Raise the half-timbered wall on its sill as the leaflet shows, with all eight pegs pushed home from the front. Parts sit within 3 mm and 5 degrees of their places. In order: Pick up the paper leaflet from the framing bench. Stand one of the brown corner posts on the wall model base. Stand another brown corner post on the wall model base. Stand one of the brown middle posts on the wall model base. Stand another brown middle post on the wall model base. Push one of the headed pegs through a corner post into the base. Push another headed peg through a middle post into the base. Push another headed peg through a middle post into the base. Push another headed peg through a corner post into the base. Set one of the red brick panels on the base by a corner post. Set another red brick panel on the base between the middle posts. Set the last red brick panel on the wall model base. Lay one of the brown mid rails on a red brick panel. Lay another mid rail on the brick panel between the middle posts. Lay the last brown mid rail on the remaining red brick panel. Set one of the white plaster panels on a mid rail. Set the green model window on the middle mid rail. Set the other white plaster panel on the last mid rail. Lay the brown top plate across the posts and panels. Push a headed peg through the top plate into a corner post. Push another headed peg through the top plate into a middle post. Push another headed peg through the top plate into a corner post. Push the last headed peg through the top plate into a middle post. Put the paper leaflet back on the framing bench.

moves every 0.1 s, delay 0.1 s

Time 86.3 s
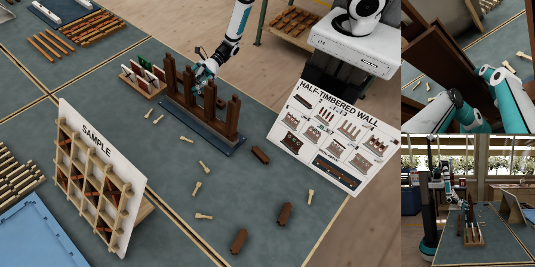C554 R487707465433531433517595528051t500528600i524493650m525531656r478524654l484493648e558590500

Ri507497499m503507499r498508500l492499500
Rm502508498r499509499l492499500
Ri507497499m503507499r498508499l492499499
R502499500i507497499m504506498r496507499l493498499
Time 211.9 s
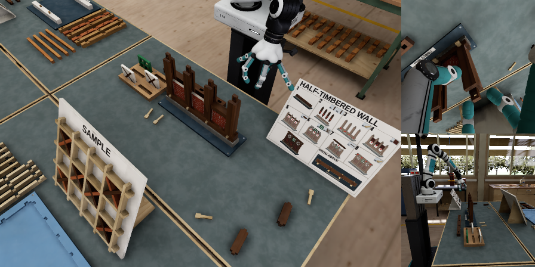C554 R549669431480595478435470430051t500472646i616462626m521530647r479529647l385462627e552553531

B512564501
B512565501
B513567500
B513568500
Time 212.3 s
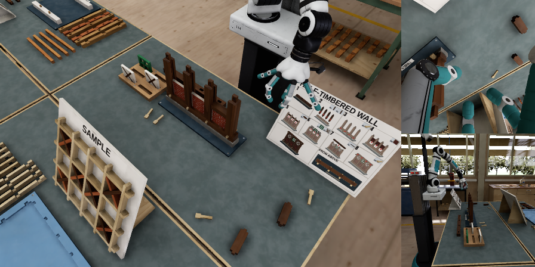C554 R567669407480595478435470430051t500472646i616462626m521530647r479529647l385462627e569553509

B513567500
B513566501
B513564501
B512561500
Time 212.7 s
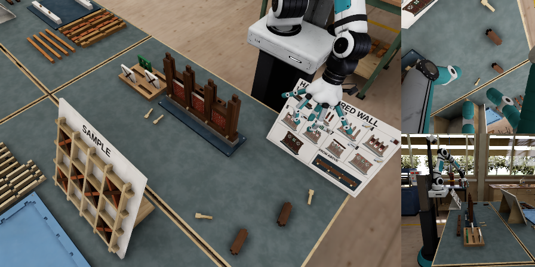C554 R585669383480595478435470430051t500472646i616462626m521530647r479529647l385462627e586553484

B511557500
B510553501
B509548501
B508543500
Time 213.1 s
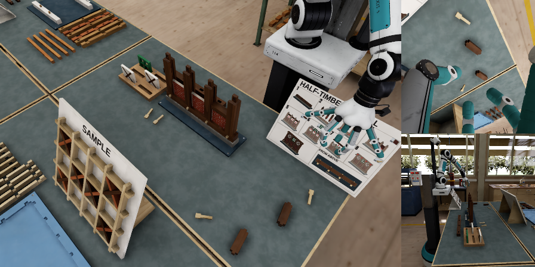C554 R600669363480595478435470430051t500472646i616462626m521530647r479529647l385462627e602553464

B507537500
B506530500
B505523500
B503516500
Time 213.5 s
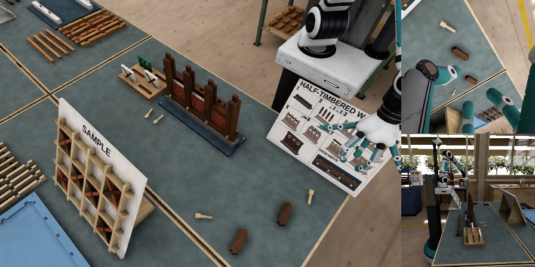C554 R609670350480595478435470430051t500472646i616462626m521530647r479529647l385462627e612553450

B501508500
hold
hold
hold
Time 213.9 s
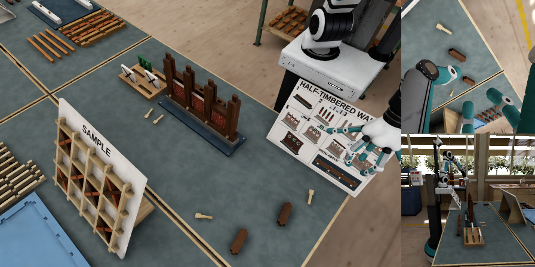C554 R610669348480595478435470430051t500472646i616462626m521530647r479529647l385462627e614553447

hold
hold
hold
hold
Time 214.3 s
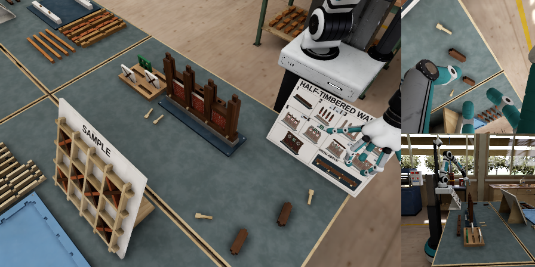C554 R611669348480595478435470430051t500472646i616462626m521530647r479529647l385462627e614553446

R491513498501508499500
R483528495502518498500
R476539491502525498500
R471545490502528498500
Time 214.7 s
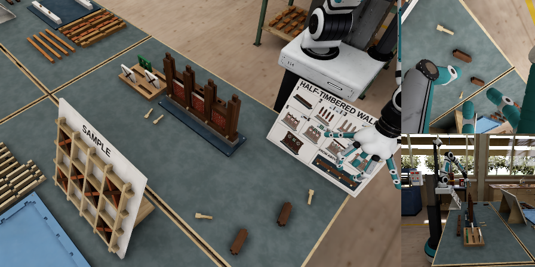C554 R606678346478596483423473442051t500472646i616462626m521530647r479529647l385462627e614555440

R469549491502530498500
R470549492501531498500
R471548493500530499500
R470548493500530499500
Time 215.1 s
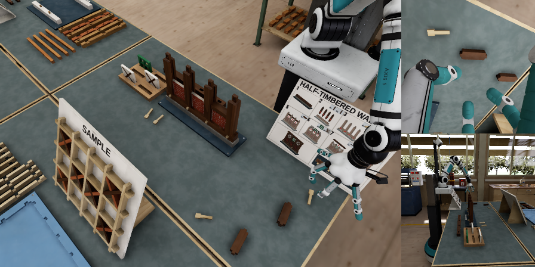C554 R593700342477597497404477482051t500472646i616462626m521530647r479529647l385462627e610566420

R470548494499530499500
R470548494498530500500
R474545495498527500500
R479540496499524500500
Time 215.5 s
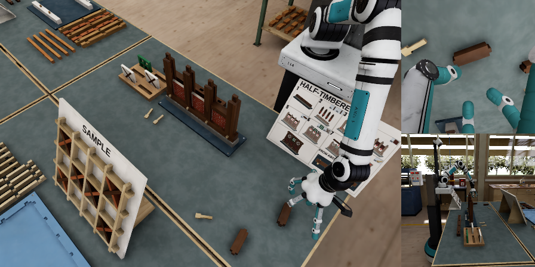C554 R580721339479598507406478527051t500472646i616462626m521530647r479529647l385462627e603581403

R486531498499518500500
R493523500498511500500
R498515501498506500500
R500509502
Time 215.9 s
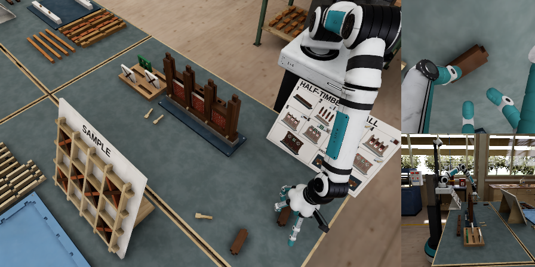C554 R574735338482598510415479549051t500472646i616462626m521530647r479529647l385462627e598594396

R500504501
R500500501500499500500
hold
hold
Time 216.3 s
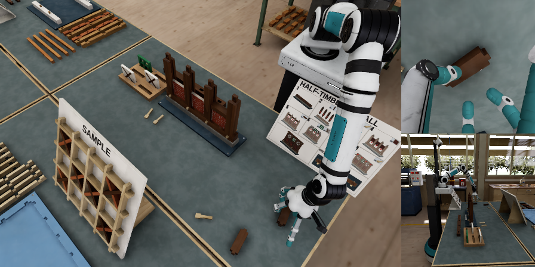C554 R574737338482598510415479549051t500472646i616462626m521530647r479529647l385462627e598596395

R500505501
R500512501
R500516501
R500518501
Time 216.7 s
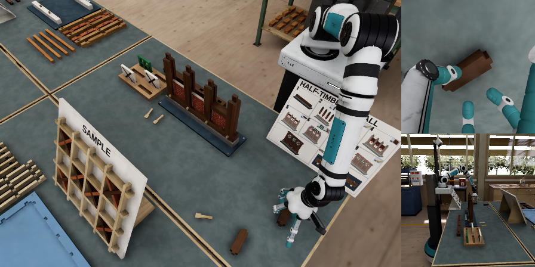C554 R574740338482598510415479549051t500472646i616462626m521530647r479529647l385462627e597598394

R500515501
R500511501
R500507501
R500505502
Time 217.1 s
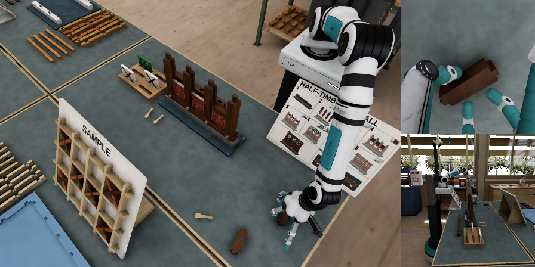C554 R574747338482598511415479549051t500472646i616462626m521530647r479529647l385462627e597603391

hold
hold
Rt500505501m495493501r505493501
Rt500500501m496494501r504494501
Rt500512500m496494501r504494501
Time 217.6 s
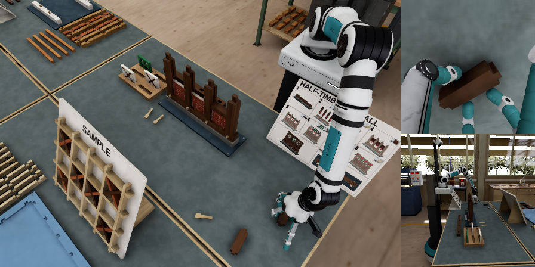C554 R574748338482598510415479549049t500473647i616462626m520529647r479528647l385462627e597604391

Rt500513499m496494501r504494501
Rt500514499m496494501r505494501
Rt500508498m496493501
Rt500505495r504492499
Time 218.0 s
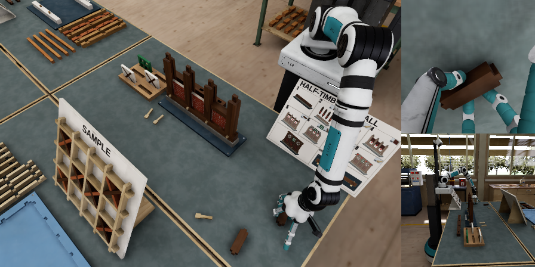C554 R574747338482598510415479549035t500482648i616462626m516524650r484524650l385462627e597604391

Rt500500495m496489498r504489498
Rt500495496m497490498
Rt500498495r502491498
R500499501t500502495m499493499
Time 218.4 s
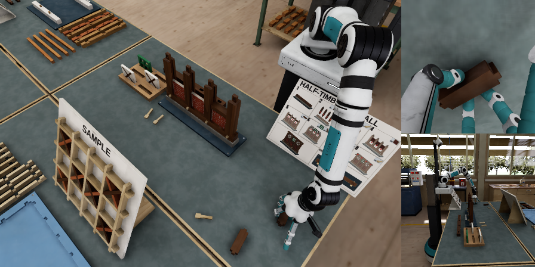C554 R574748338482598510415479549032t500477646i616462626m514519651r486519650l385462627e597604391

hold
R500496501
R500482501
R497467503500499499500
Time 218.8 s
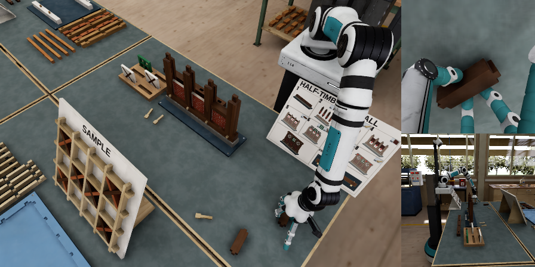C554 R574747338482598510415479549030t500474644i616462626m514517651r486517650l385462627e597604391

R483461514502493497500
R467462526503486495500
R459464532503484493500
R458467533503483493500
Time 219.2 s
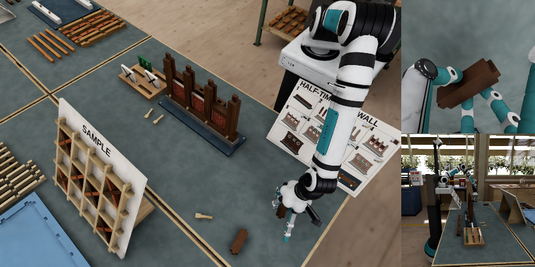C554 R567732343484598510410482539030t500474644i616462626m514516651r486517650l385462627e593591399

R459469534503483494500
R459471536502483495500
R459471537501483495500
R459471538500483495500
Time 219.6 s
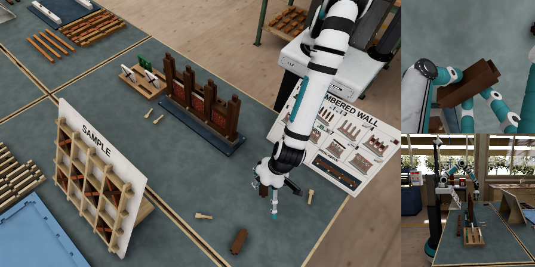C554 R549719358491599510401490514030t500474644i616462626m514516651r486517650l385462627e583579411

R460471538499483496500
R461471538498482497500
R463470539498482498500
R464469541498483499500
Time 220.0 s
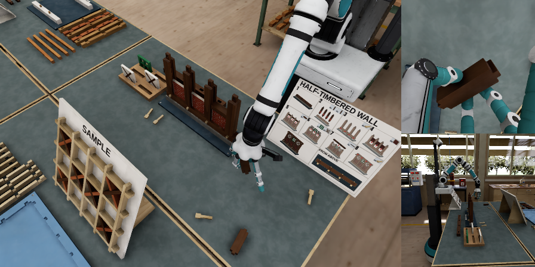C554 R532706374495600506401496487030t500474644i616462626m514516651r486517650l385462627e577570426

R465469542497484500500
R467469542497484501500
R469468543497484502500
R472468545497484502500
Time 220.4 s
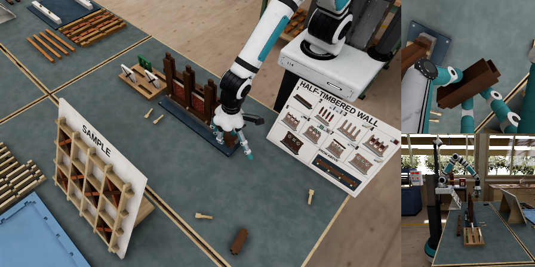C554 R516693392495600500407495463030t500474644i616462626m514516651r486517650l385462627e577562441

R474469547497485503500
R476470549497486503500
R480471551497488504500
R482473552497489504500
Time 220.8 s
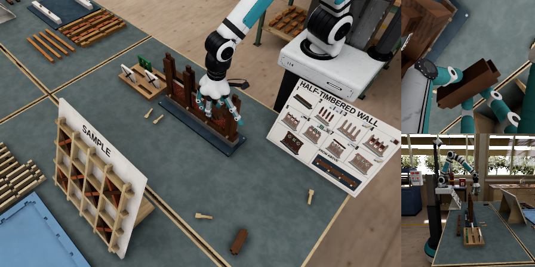C554 R505680412492599493418489443030t500474644i616462626m514516651r486517650l385462627e581556455

R484477554497489504500
R486481556498490504500
R489486555498493504500
R492492549498495503500
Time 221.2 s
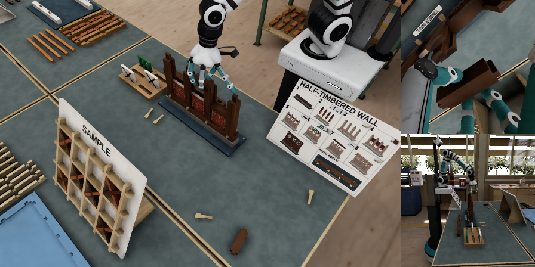C554 R497670436487598487429481432030t500474644i616462626m514516651r486517650l385462627e588552465

R495499536498497502500
R497505523499498501500
R499508511
R500508503
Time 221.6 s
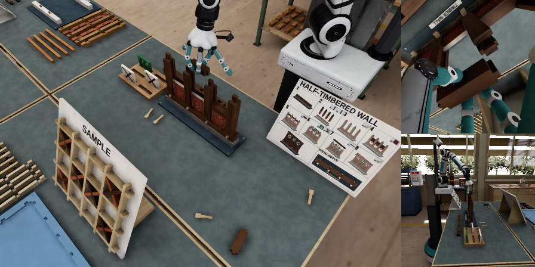C554 R495669452485597482434477429030t500474644i616462626m514516651r486517650l385462627e589552470

R500505500
hold
hold
hold
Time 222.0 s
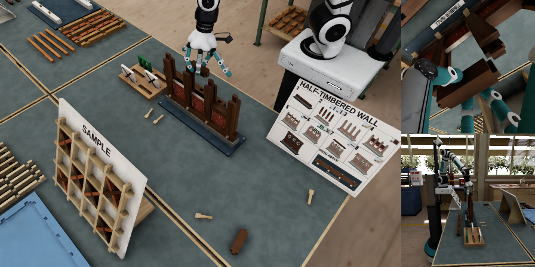C554 R494671453485597483434477428030t500474644i616462626m514516651r486517650l385462627e587552470

hold
R501499500
R502500499
hold
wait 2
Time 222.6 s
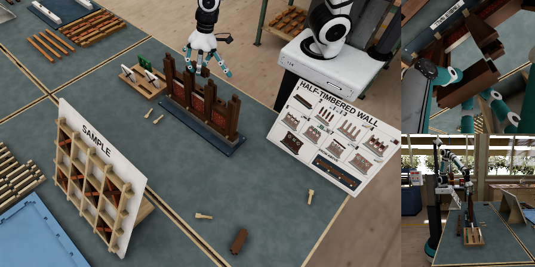C554 R495671452485597483434477428030t500474644i616462626m514516651r486517650l385462627e588552470

R501501502497501503500
R501504503494502505500
R501511503495501504500
R501518502
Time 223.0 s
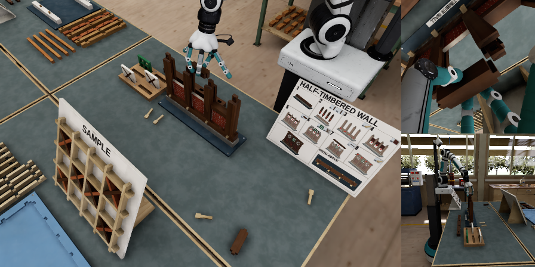C554 R495673453480596478434470431030t500474644i616462626m514516651r486517650l385462627e589552470

R500517500
R500513500
R501509500
R502508501
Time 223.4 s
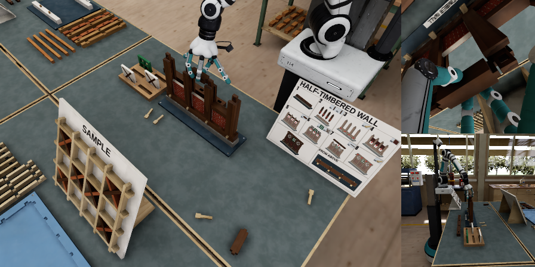C554 R495680453480595477434470431030t500474644i616462626m514516651r486517650l385462627e584553470

R501510501
R500514501
R500521500
R500527500
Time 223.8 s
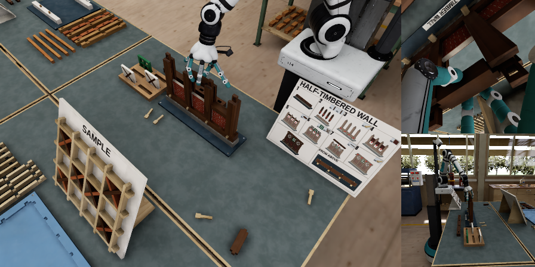C554 R495686453480595477434470431030t500474644i616462626m515516651r486517650l385462627e581554470

R501531500
R501532501
R501529501
R501524501
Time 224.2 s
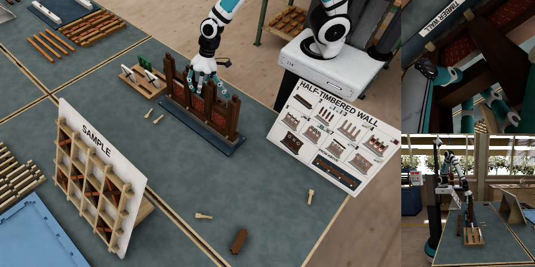C554 R495700453480595477434470431030t500474644i616462626m515516651r486517650l385462627e571559470

R501516500
R501510500
R501506500
R501504501
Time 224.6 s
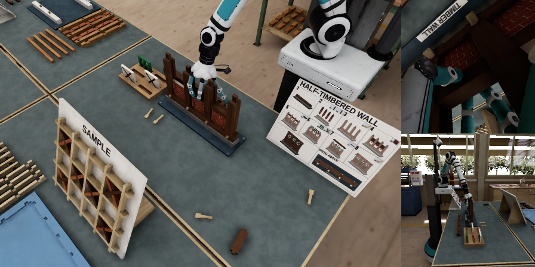C554 R495707453480595477434470431030t500474644i616462626m515516651r486517650l385462627e565562470

hold
hold
hold
Rt500494506m504506500r496506500
hold
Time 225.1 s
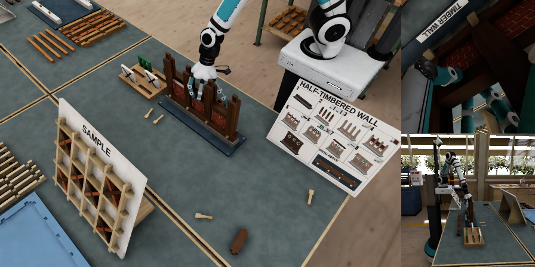C554 R495707453480595477434470431030t500474643i616462626m515516651r486517650l385462627e564563470

Rt500495506m504507500r496506500
R501500500t500499501m504507499r496506499
Rt500502498m504507499r496506499
Rm504507499r496506499
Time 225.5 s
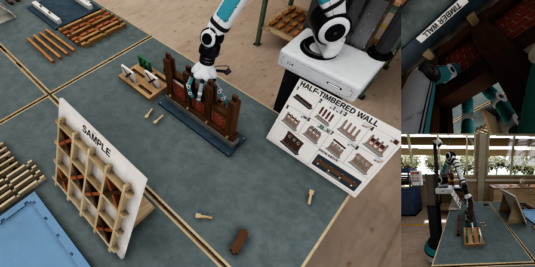C554 R495708453480595477434470431044t500469650i616462626m519523651r482523650l385462627e564563470

Rt500502497m503506498r497505498
Rt500501499m501503498r499503498
Rm500501497
hold
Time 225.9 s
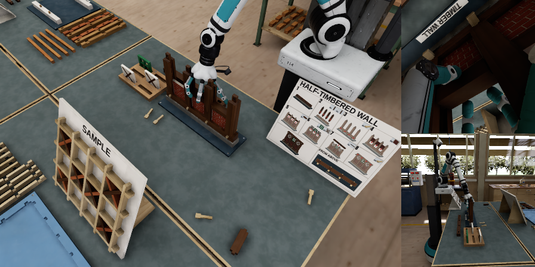C554 R495708453480595477434470431052t500471647i616462626m522530648r479529647l385462627e564563469

hold
hold
R504484504
R509468509
R518459519
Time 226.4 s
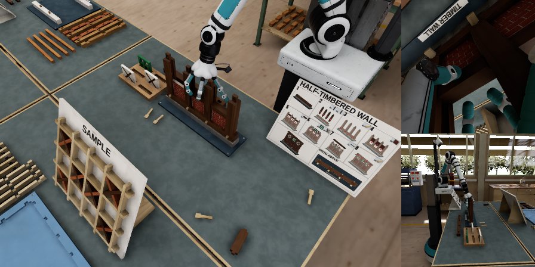C554 R496703454480595477434469431052t500471647i616462626m522530646r479530647l385462627e566562470

R525457527
R520455522499497500500
R509455510498493500500
R490463487498487500500
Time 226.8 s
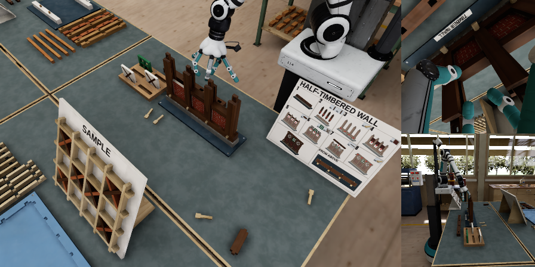C554 R504684463480595475437468429052t500471647i616462626m522530646r479530647l385462627e586553473

R474473466499481501500
R468488453500478500500
R471500448501477499500
R477511445501478499500
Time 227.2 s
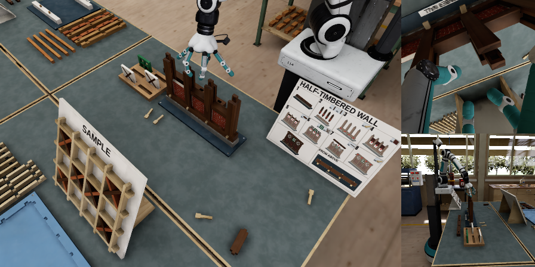C554 R494675447487595470459468415052t500471647i616462626m522530646r479530647l385462627e585553471

R484517444501479499500
R490521444501481499500
R495523444501482499500
R499525445500482499500
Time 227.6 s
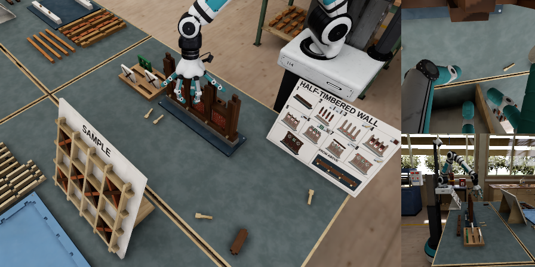C554 R487683423499596471487471405052t500471647i616462626m522530646r479530647l385462627e569561462

R503525446500482499500
R508525446501483499500
R512525446501484499500
R515525447501484499500
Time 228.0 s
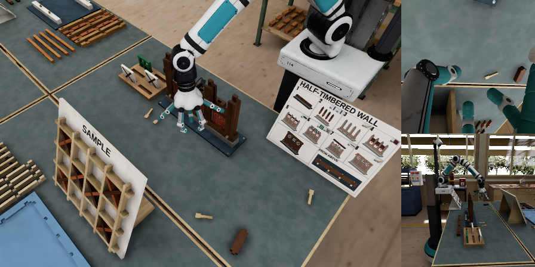C554 R489694398509596474512473404052t500471647i616462626m522530646r479530647l385462627e558571449

R518523448501484499500
R520522448501484499500
R522521448500484500500
R524520448500485500500
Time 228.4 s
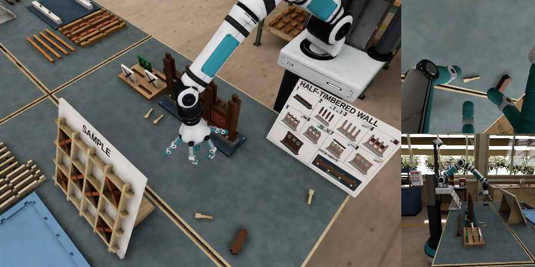C554 R497705375517597480535475410052t500471647i616462626m522530646r479530647l385462627e554581435

R525519449500485500500
R526519449500485500500
R527519450500486501500
R528519450499486502500
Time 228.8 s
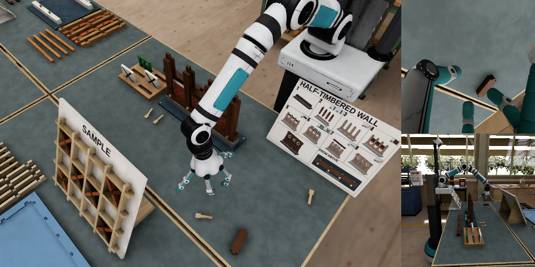C554 R508714352521597485555476420052t500471647i616462626m522530646r479530647l385462627e555593420

R528520451499486502500
R528522452498486502500
R528523454498486503500
R526522458497487503500
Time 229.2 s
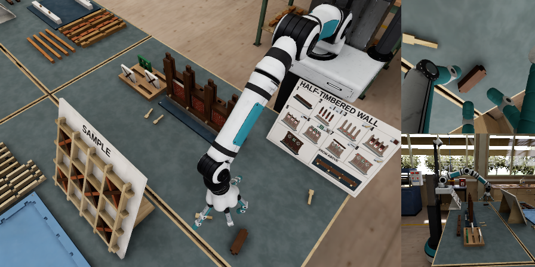C554 R520724330521597489572477434052t500471647i616462626m522530646r479530647l385462627e560607407

R523521463497489503500
R517519474497492503500
R511515483498494502500
R504511493
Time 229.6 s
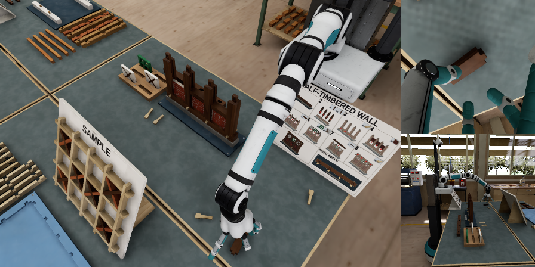C554 R529733315518598490582479447052t500471647i616462626m522530646r479530647l385462627e565621398

R501509499
hold
hold
hold
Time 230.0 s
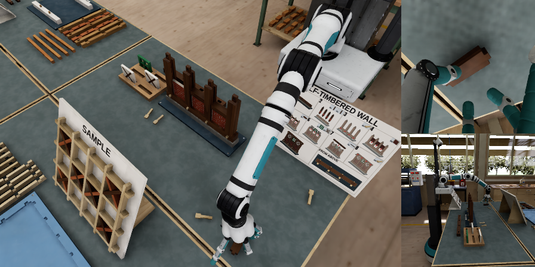C554 R529736313518598489583479448052t500471647i616462626m522530646r479530647l385462627e566626397

hold
R500499501
hold
R500502502
R500508502499500500500
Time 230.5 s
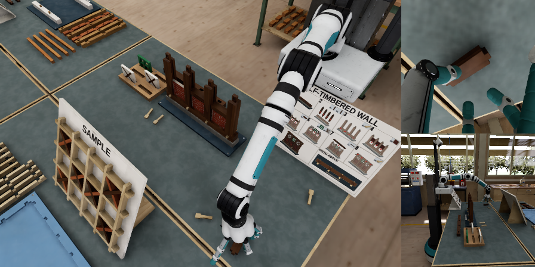C554 R529736313518598489583479448052t500471647i616462626m522530646r479530647l385462627e565626397

R500514502
R500518503
R500517503500500501500
R500513502
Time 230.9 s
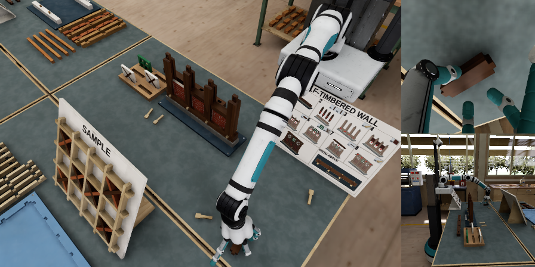C554 R529744314518598489583479448052t500471647i616462626m522530646r479530647l385462627e565630396

R501509501
R501506501
R500503501
hold
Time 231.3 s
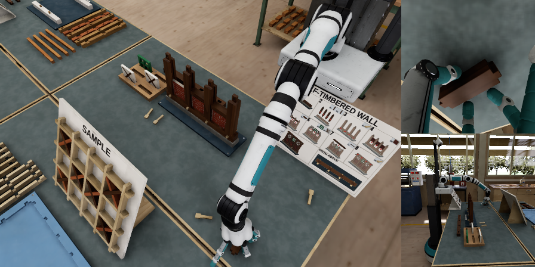C554 R529747314517598489583480448052t500472647i616462626m522530646r479530647l385462627e565635396

hold
Rt500499500
Rt500498500
Rt500499500m496494501r504494501
Rt500507500
Rt500510502m496494501r504494501
Rt500510502m495494501r504494501
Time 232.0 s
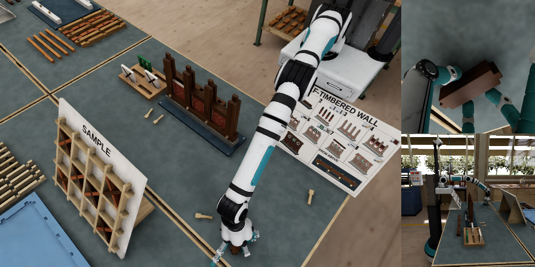C554 R529748314517598489583480448045t500473646i616462626m519526647r481526648l385462627e565635396

Rt500511501m495494501r505494501
Rt500509499r504494501
Rt500508496m496493500r504493500
Rt500502495m497492500r505490498
